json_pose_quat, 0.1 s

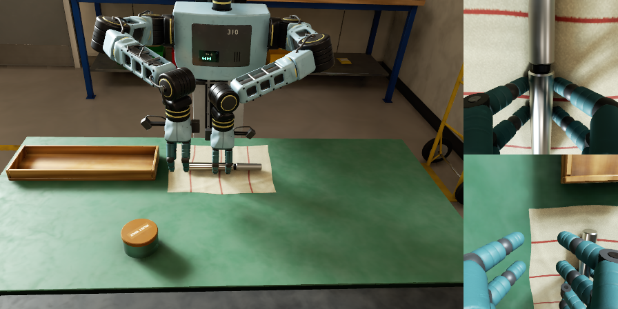R 564 -116 90, 0 0 -100, -100 1 0, 34, tips 19 -25 131, 19 25 131, -19 25 131, -19 -25 131. L 479 -2 15, 0 0 -100, 100 0 0, 20, tips 19 18 130, 19 -18 131, -19 -18 131, -19 19 131. Base. Camera 1448 -41 706, -83 6 -56, 4 100 4
{"right": {"position": [0.564, -0.116, 0.090], "rotation": [0.001, 0.704, -0.710, -0.001], "gripper": 0.034, "thumb": [0.019, -0.025, 0.131], "index": [0.019, 0.025, 0.131], "middle": [-0.019, 0.025, 0.131], "ring": [-0.019, -0.025, 0.131]}, "left": {"position": [0.479, -0.002, 0.015], "rotation": [0.002, 0.708, 0.706, -0.001], "gripper": 0.020, "thumb": [0.019, 0.018, 0.130], "index": [0.019, -0.018, 0.131], "middle": [-0.019, -0.018, 0.131], "ring": [-0.019, 0.019, 0.131]}, "base": [0.000, 0.000, 0.000]}

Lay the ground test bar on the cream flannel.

{"right": {"position": [0.560, -0.112, 0.066], "rotation": [0.002, 0.704, -0.710, 0.000], "gripper": 0.025, "thumb": [0.019, -0.019, 0.130], "index": [0.019, 0.016, 0.129], "middle": [-0.019, 0.016, 0.129], "ring": [-0.019, -0.016, 0.129]}, "left": {"position": [0.479, -0.002, 0.030], "rotation": [0.001, 0.709, 0.705, 0.000], "gripper": 0.031, "thumb": [0.019, 0.024, 0.131], "index": [0.019, -0.024, 0.131], "middle": [-0.019, -0.024, 0.131], "ring": [-0.019, 0.024, 0.131]}}
